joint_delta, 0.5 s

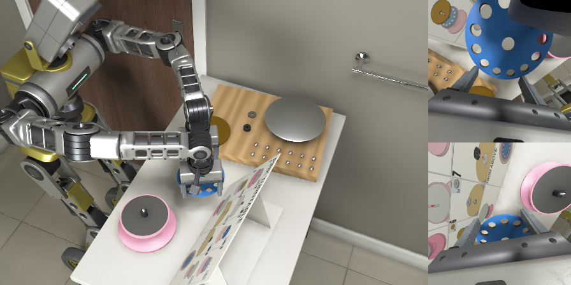R joints 111 10 -122 46 -57 85 89, 594 -134 173, 1 -2 -100, -87 -49 0, 88. L joints 102 -3 -96 50 104 -94 -8, 531 -23 171, -1 1 -100, -87 -50 0, 87. Torso joints 406. Base. Camera 949 -797 1307, -27 57 -77, 91 42 -1

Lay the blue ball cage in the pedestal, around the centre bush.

R500498504501506503499499 L501501503503500508502499 B500500335
